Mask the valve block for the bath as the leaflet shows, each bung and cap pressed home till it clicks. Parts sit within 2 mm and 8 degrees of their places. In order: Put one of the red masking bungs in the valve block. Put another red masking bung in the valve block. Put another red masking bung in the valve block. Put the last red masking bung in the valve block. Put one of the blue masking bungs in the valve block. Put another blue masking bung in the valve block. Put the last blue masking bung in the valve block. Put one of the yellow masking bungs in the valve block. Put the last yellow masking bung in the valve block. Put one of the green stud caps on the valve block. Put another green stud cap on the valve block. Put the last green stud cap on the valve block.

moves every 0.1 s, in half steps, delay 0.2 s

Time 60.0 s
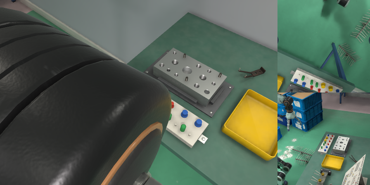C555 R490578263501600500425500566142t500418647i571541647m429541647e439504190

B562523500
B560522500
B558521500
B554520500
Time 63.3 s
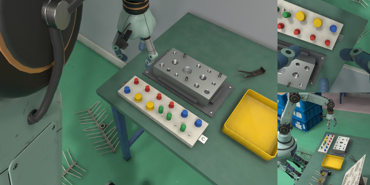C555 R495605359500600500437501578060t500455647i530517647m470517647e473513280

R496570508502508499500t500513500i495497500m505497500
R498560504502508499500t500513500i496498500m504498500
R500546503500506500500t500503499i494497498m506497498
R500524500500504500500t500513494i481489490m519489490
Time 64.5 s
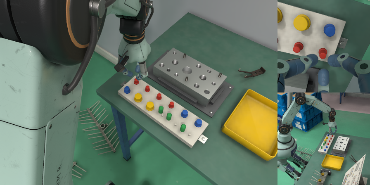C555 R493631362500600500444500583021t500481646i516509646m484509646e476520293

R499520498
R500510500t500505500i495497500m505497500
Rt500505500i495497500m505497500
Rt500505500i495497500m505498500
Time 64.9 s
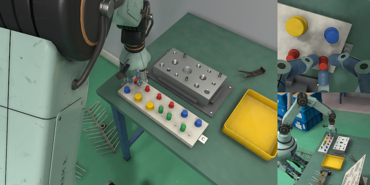C555 R493637362500600500444500583016t500484647i514508647m486508647e477522295

Rt500501500i498499499m502499499
Rt500503497i494497496m506497496
R500498500t500507496i490494494m510494494
R500486500t500508496i490494494m510494494
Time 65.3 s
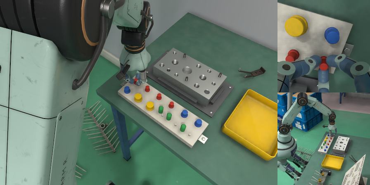C555 R493637362500600500444500583011t500487647i511507648m489506648e477522295

R501472502
R509460508500504500500
R519454515500508500500m509495495
R540456530500508500500
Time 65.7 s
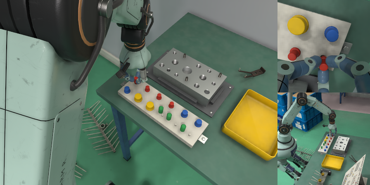C555 R493634363500600500444500583008t500487646i511506646m489505646e477521294

R557462545500508500500
R564472552500510500500
R567482552500510500500
R568488554500508500500
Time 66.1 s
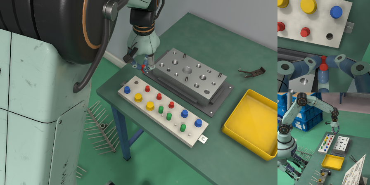C555 R501625369500600500449500586008t500487646i511506646m489505646e479522295

R570492555500508500500
R568496554502510499500
R563502547502510499500
R550506540502508499500
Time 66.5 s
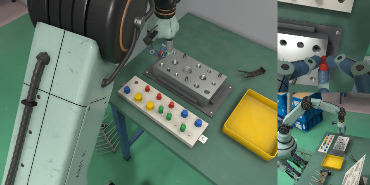C555 R516621380499600499455500589008t500487646i511506646m489505646e485532304

R539510531502508499500
R520508517
hold
hold
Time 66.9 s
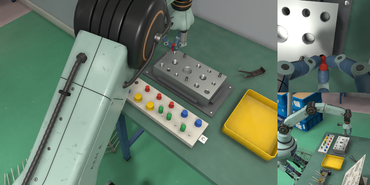C555 R528622389500600500461500592008t500487646i511506646m489505646e491544312

hold
R500510500
R503522500
R503522500
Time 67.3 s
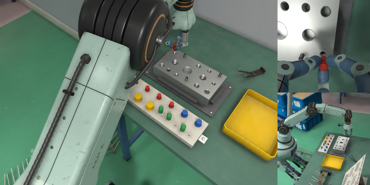C555 R529623390500600500462500592008t500487646i511506646m489505646e491545313

R503518500
R500516500
R500518500
R500524500
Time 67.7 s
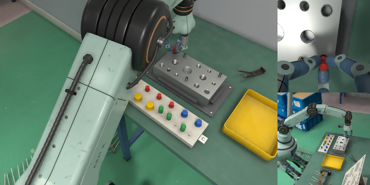C555 R529627390500600500462500592008t500487646i510506646m489505646e492546313

R500526500
R500524500
hold
R500504500i490494495m510495495
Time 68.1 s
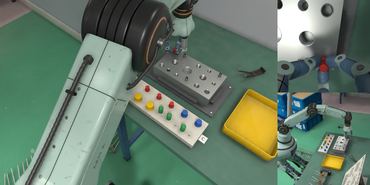C555 R529629390500600501462499592008t500488646i510506646m490505646e492546314

R500496500
R500496500
R500496500
hold
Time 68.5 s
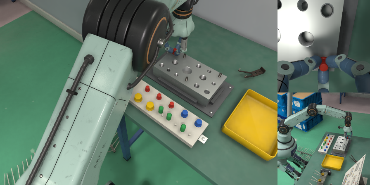C555 R529629390500600500462500592009t500487646i511506646m490505646e492547314

hold
R500500500t500504498i495497497m505497497
R500502500t500501500i499500500m500500501
R500496500t500498500i502501500m498501500
R500490500t500496500i503502500m497502500
R500478500
R496470495t500501500i499500500m500500499
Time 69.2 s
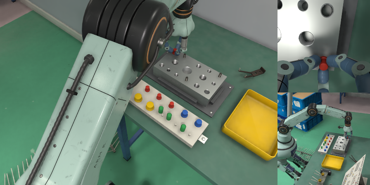C555 R529629390500600500462500592012t500485647i512507647m488506647e492547314

R483474478500502500500t500497500i503502500m496502500
R469484456i503502500m497503500
R454494437500504500500
R445500424
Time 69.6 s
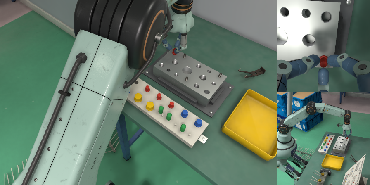C555 R525623385500600501463500593019t500482647i515509646m485508646e490539309

R440504420498502501500
R440506420498502501500m499500500
R442508421498504501500
R447510427
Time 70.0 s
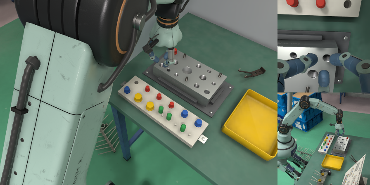C555 R514624370500600501464499593022t500481647i516510647m484510646e484527299

R457514440498502501500
R470516457498502501500
R483510478498502501500
hold
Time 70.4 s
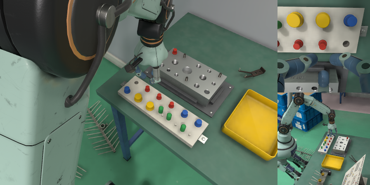C555 R504627356500600501466499594023t500481647i516510647m483510646e479518288

R500500500
hold
R500504500
R500524500
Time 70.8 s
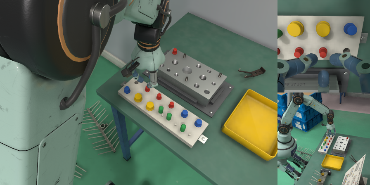C555 R503627354500600500467500594023t500481647i516510647m483510646e478516286

R500542500
R501542502
R501534502t500505500i496497500m504498500
R502522499
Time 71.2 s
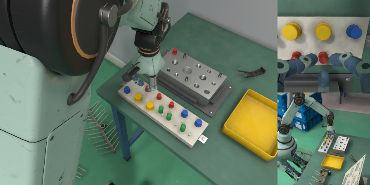C555 R502634354500600500467500594023t500481647i516510647m483510646e479518289

R502510499t500505500i496497500m504498500
Rt500505500i495498500m504498500
Rt500505500i495498500m504498500
Rt500505500i495498500m504498500
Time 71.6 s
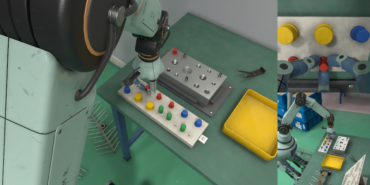C555 R503637354500600500467500594014t500486647i513507647m487508646e480520291

Rt500502498i497498497m503498498
Rt500505497i493495495m507496496
R498488501t500508495i490494493m510494493
R500470500m509495494
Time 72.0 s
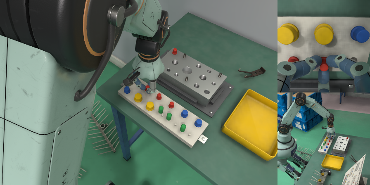C555 R503637354500600500467500594010t500488647i511507647m488507647e480520291

R510456503t500507496m509495495
R523450507m508495496
R547454519
R568464526
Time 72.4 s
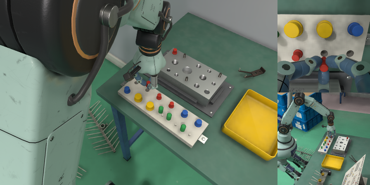C555 R504630355500600500467500594008t500488646i510506646m489506646e479518289

R577478529
R579488531
R565496526
R549500518
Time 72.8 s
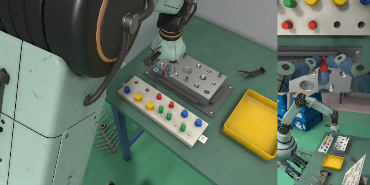C555 R519623360499600500467500594009t500488646i510506646m489506646e483520290

R527502509
hold
hold
hold
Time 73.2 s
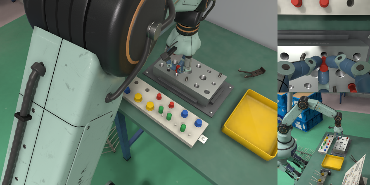C555 R528623364499600500467500594009t500488646i510506646m489506646e488526295

hold
R500510500i491494495m510495495
R500520500
R500522500
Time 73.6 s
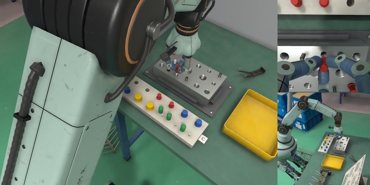C555 R528624364500600500467500594009t500488646i510506646m489506646e488526295

R500518500
R500516500
R500518500
R500524500
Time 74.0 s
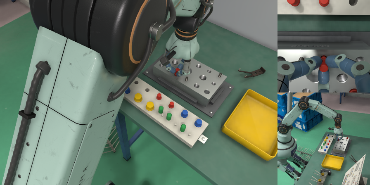C555 R528627364500600500467500594008t500488646i511506646m489506646e489527296

R500526500
R500524500
hold
R500506500
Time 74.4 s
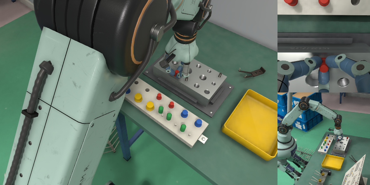C555 R528630364500600501467499594008t500488645i511506646m489506646e489528297

R500498500
R500496500
hold
hold
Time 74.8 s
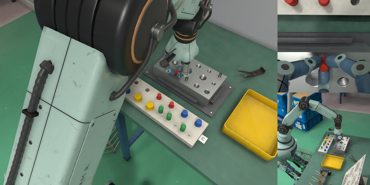C555 R528630364500600500467500594009t500488646i511506646m489506646e489527297

R500502500t500504498i495497497m505497497
Rt500501500i499500500m501500500
R500498500t500498500i502501500m498501500
R500490500t500497500i503502500m497502500
R500478500
R496470495t500500499i500500499m500500499
R480476477500494500500t500497500i503502500m497501500
